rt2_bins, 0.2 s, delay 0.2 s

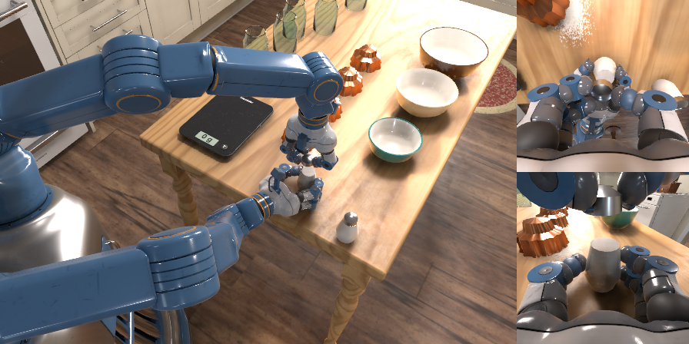R 635 139 792, 88 46 -11, 46 -89 0, 38, tips 0 -31 116, 15 28 118, -16 32 118. L 638 143 868, 1 1 -100, 69 -72 0, 18, tips 0 21 108, 16 -20 109, -15 -19 110. Camera 426 -432 1564, 11 62 -78, 98 -18 -1

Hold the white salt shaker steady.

0 128 128 128 128 128 128 202 128 128 128 128 128 128 128 128 128 128 128 128 128 128 128 247 128 128 128 128 128 128 128 128 128
